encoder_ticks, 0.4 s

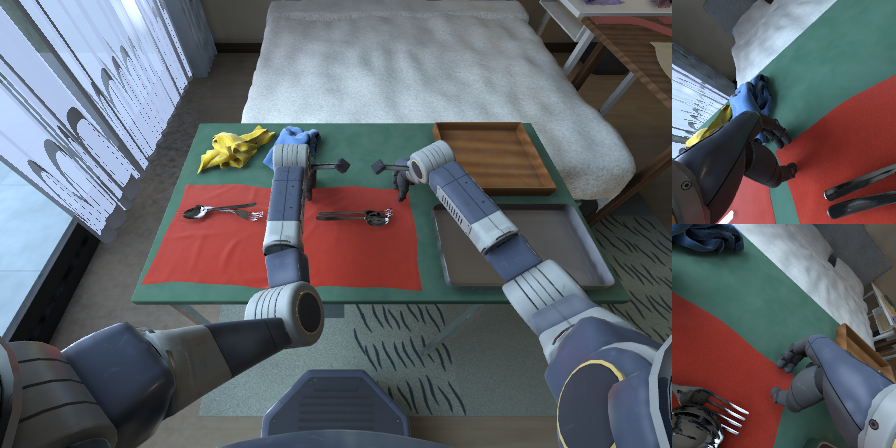R joints 28 45 -61 64 23 -60 27, 607 -176 816, -5 0 -100, 100 0 -5, 30, tips 15 24 124, 23 68 125, 6 69 125, -10 40 66, -22 39 60. L joints -38 44 48 57 -31 -57 0, 611 72 816, -4 0 -100, -100 0 4, 29, tips 15 -24 124, 24 -69 125, 6 -69 125, -10 -40 66, -22 -39 60. Torso joints 599. Base. Head 0 57. Camera 71 -1 1452, 56 0 -83, 0 -100 0
2365,2558,1359,2772,2313,1370,2358,30,15,24,124,23,68,125,6,69,125,-10,40,66,-22,39,60,1611,2550,2592,2701,1694,1398,2048,29,15,-24,124,24,-69,125,6,-69,125,-10,-40,66,-22,-39,60,599,0,0,2048,2047,2699

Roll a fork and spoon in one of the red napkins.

2369,2553,1357,2776,2312,1366,2357,16,15,32,124,23,60,125,6,61,125,-10,40,66,-22,39,60,1606,2543,2593,2708,1696,1392,2048,15,15,-33,125,24,-61,125,6,-61,125,-10,-40,66,-21,-39,60,599,0,0,2048,2047,2699
